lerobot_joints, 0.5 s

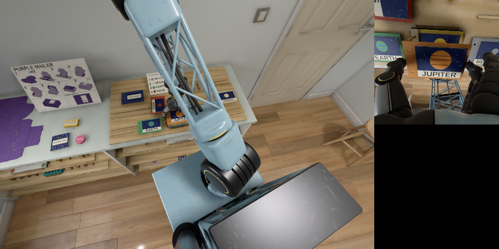R joints -19 38 -24 136 58 16 48, 501 -15 105, 1 0 -100, -26 -97 0, 147, tips 0 -87 176, 30 111 167, 0 83 178, -30 111 168. Torso joints 646. Camera -1 175 940, 44 -21 -87, -44 -90 0
{"j1.pos": -19.3, "j2.pos": 37.7, "j3.pos": -23.5, "j4.pos": 135.6, "j5.pos": 58.5, "j6.pos": 16.4, "j7.pos": 47.8, "grip.pos": 97, "thumb_x.pos": 0.0, "thumb_y.pos": -87.2, "thumb_z.pos": 175.6, "index_x.pos": 30.3, "index_y.pos": 110.5, "index_z.pos": 167.3, "middle_x.pos": 0.0, "middle_y.pos": 83.3, "middle_z.pos": 177.7, "ring_x.pos": -30.3, "ring_y.pos": 111.0, "ring_z.pos": 168.1, "t1.pos": 646.4}

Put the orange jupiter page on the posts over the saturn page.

{"j1.pos": -18.9, "j2.pos": 39.5, "j3.pos": -23.9, "j4.pos": 133.1, "j5.pos": 57.8, "j6.pos": 17.6, "j7.pos": 48.3, "grip.pos": 87, "thumb_x.pos": 0.0, "thumb_y.pos": -82.4, "thumb_z.pos": 177.1, "index_x.pos": 30.3, "index_y.pos": 111.1, "index_z.pos": 167.0, "middle_x.pos": 0.0, "middle_y.pos": 76.4, "middle_z.pos": 179.4, "ring_x.pos": -30.3, "ring_y.pos": 116.7, "ring_z.pos": 163.3, "t1.pos": 646.4}
